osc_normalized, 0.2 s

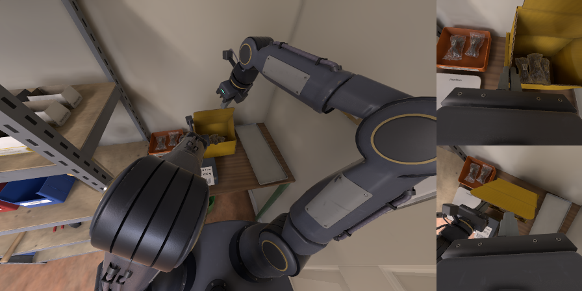R 508 -130 1193, 38 26 -89, 48 -88 -5, 0. L 513 -1 1014, 72 -2 -69, -2 -100 1, 2. Base. Head -11 50. Camera 47 -16 1524, 62 -12 -77, -19 -98 0

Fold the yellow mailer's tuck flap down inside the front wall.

[0.158, 0.050, -0.045, 0.008, 0.024, 0.088, 1.00, 0.003, 0.001, -0.001, 0.000, 0.000, 0.000, 0.92, 0.000, 0.000, 0.000, 0.000, 0.000]
